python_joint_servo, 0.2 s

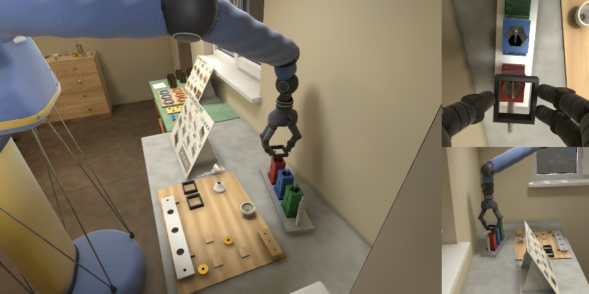R joints 91 29 -116 64 -67 12 -40, 943 -315 925, -2 0 -100, -97 22 1, 53, tips 0 -38 176, 15 38 178, -15 37 178. Torso joints 853. Base. Camera 463 -1010 1471, 27 79 -54, 94 -34 -4
arm.servo_j([1.582, 0.504, -2.031, 1.120, -1.172, 0.201, -0.693])
arm.gripper.move(0.053)
arm.move_thumb(0.000, -0.038, 0.176)
arm.move_index(0.015, 0.038, 0.178)
arm.move_middle(-0.015, 0.037, 0.178)
torso.move(0.853)
base.move(0.000, 0.000, 0.000)

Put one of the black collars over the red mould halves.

arm.servo_j([1.555, 0.493, -2.034, 1.095, -1.145, 0.184, -0.700])
arm.gripper.move(0.038)
arm.move_thumb(0.000, -0.034, 0.175)
arm.move_index(0.015, 0.033, 0.177)
arm.move_middle(-0.015, 0.033, 0.177)
